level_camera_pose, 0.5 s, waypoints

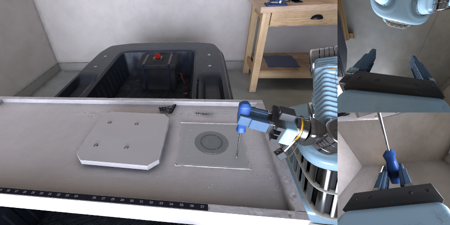R 173 355 457, -95 -19 25, -25 1 -97, 29. L 799 337 517, 0 100 0, 99 0 -13, 94. Camera 1298, -4 59 81, 100 7 0
R543589364405481525475501403029 L700584379500600500599500487094

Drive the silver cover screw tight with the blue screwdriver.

R544590364418482554445501417000
